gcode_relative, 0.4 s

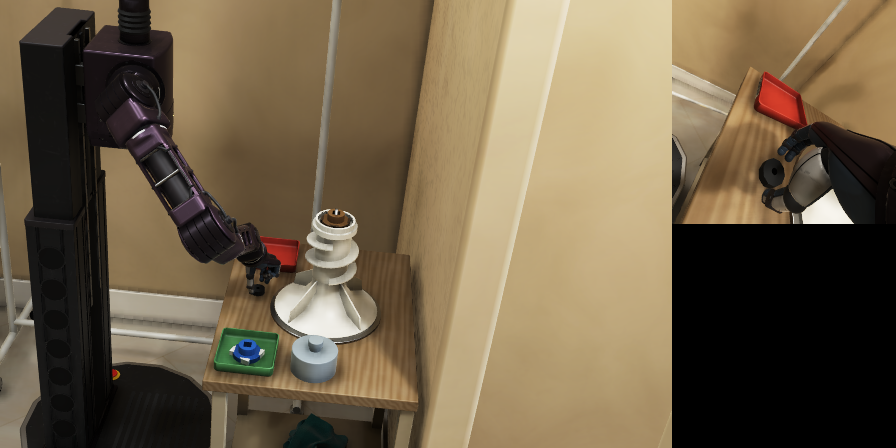R 338 -24 29, 0 1 -100, 44 90 1, 43, tips 13 11 104, 20 67 105, 6 67 105, -8 34 55, -18 33 49. Base. Camera 472 -1764 1208, 2 87 -50, 99 4 10

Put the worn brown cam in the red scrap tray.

G91 G1 X7.6 Y-1.6 Z76.6 A4.9 B-2.7 C-0.7 S47.9
